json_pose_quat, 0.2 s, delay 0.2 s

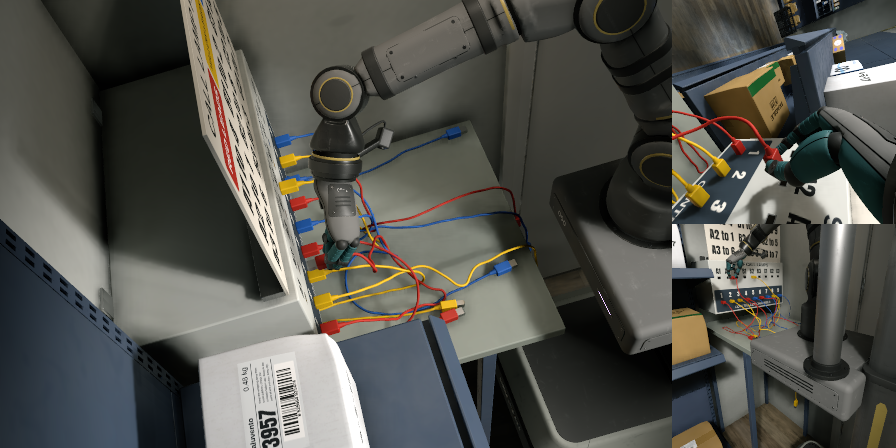R 544 22 1104, 43 2 -90, 0 100 2, 4, tips 13 28 104, 13 51 105, 6 37 53. Base. Camera 509 484 1883, 2 -55 -84, -96 23 -17
{"arm": {"position": [0.544, 0.022, 1.104], "rotation": [0.223, 0.002, 0.975, 0.008], "gripper": 0.004, "thumb": [0.013, 0.028, 0.104], "index": [0.013, 0.051, 0.105], "middle": [0.006, 0.037, 0.053]}, "base": [0.000, 0.000, 0.000]}

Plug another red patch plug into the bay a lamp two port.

{"arm": {"position": [0.555, 0.022, 1.105], "rotation": [0.226, 0.011, 0.974, 0.018], "gripper": 0.000, "thumb": [0.014, 0.039, 0.100], "index": [0.015, 0.040, 0.101], "middle": [0.005, 0.037, 0.054]}}
